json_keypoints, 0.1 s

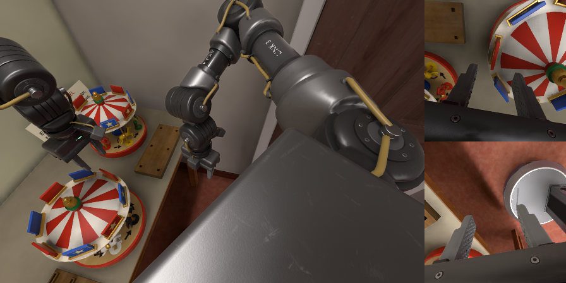R 350 -249 182, 0 0 -100, -98 -21 0, 57. L 541 -17 301, 0 0 -100, -36 93 0, 48. Base. Camera 103 -53 758, 43 -43 -80, -71 -71 0
{"right": {"points": [349.5, -249.2, 301.9, 387.5, -241.1, 182.0, 311.9, -257.7, 181.9]}, "left": {"points": [540.6, -17.6, 421.1, 529.0, 14.4, 301.2, 553.2, -48.9, 301.1]}, "base": [0.0, 0.0, 0.000]}

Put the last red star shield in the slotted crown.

{"done": true}
